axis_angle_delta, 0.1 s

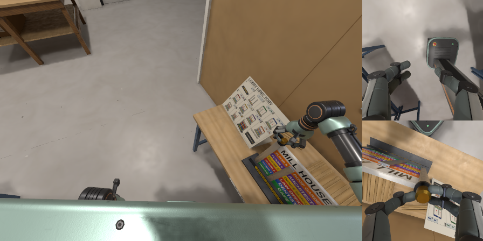R 420 -471 328, 0 0 -100, 66 75 0, 19, tips 0 -19 129, 12 18 130, -12 17 130. L 152 251 241, 0 3 -100, -4 -100 -3, 49, tips 0 34 146, 12 -32 146, -12 -32 146. Base. Camera 122 0 943, 55 1 -83, 2 -100 0

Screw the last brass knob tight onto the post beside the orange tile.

right position: 0.0 0.1 0.0; rotation: 0.00 0.00 -1.00 28.0; gripper: 0.4; thumb: 0.0 0.6 -0.2; index: 0.0 -0.6 -0.2; middle: 0.0 -0.5 -0.2
left position: 0.0 0.0 0.0; gripper: 5.0; thumb: 0.0 0.0 0.0; index: 0.0 0.0 0.0; middle: 0.0 0.0 0.0
base: 0.0 0.0 0.0
